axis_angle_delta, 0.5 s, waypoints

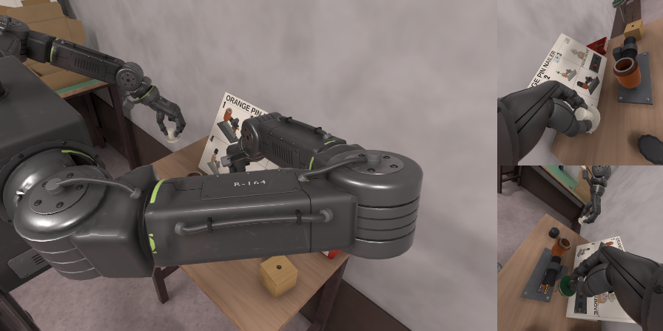R 433 -66 284, 0 -1 -100, 31 95 -1, 4, tips 13 31 105, 20 43 106, 6 50 106, -9 35 49, -18 35 44. L 471 276 229, -1 0 -100, -71 70 1, 18, tips 13 -22 104, 20 -52 106, 6 -54 105, -8 -36 49, -18 -34 44. Base. Camera 32 -501 795, 55 55 -63, 71 -70 1

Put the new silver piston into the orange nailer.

right position: -0.3 14.5 1.3; rotation: 0.04 -0.03 -1.00 35.5; gripper: 0.0; thumb: 0.2 0.9 -0.2; index: -0.1 -0.3 -0.1; middle: -0.1 -0.6 -0.2; ring: 0.0 0.1 -0.1; little: 0.1 -0.1 0.1
left position: 0.0 0.1 0.0; rotation: -0.53 -0.48 0.69 0.2; gripper: 0.3; thumb: 0.1 -0.7 -0.2; index: -0.1 0.3 -0.1; middle: 0.0 0.3 -0.1; little: 0.1 -0.1 -0.1
base: 0.0 0.0 0.0
